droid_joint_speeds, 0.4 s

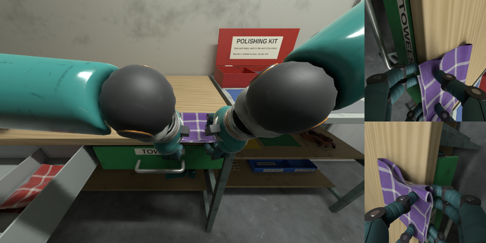R joints 94 42 -113 117 25 -62 -65, 470 -77 821, 63 12 -77, -76 -15 -64, 17, tips 0 -20 144, 12 14 145, -12 15 145. L joints 65 34 -78 111 20 -80 -94, 469 15 821, 64 -12 -76, 75 -12 65, 24, tips 0 23 145, 12 -19 146, -12 -18 147. Torso joints 481. Base. Head 0 33. Camera 197 0 1056, 84 0 -54, 0 -100 0

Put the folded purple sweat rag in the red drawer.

[0.00, 0.00, 0.00, 0.01, 0.00, -0.01, 0.00, 0.81, 0.000, 0.006, 0.000, 0.000, -0.007, -0.002, 0.000, -0.008, 0.000, 0.00, 0.00, 0.00, 0.00, 0.00, -0.01, 0.00, 0.82, 0.000, -0.008, -0.001, 0.000, 0.007, 0.000, 0.000, 0.007, 0.000, 0.000, 0.000, 0.000, 0.000, 0.00, 0.00]
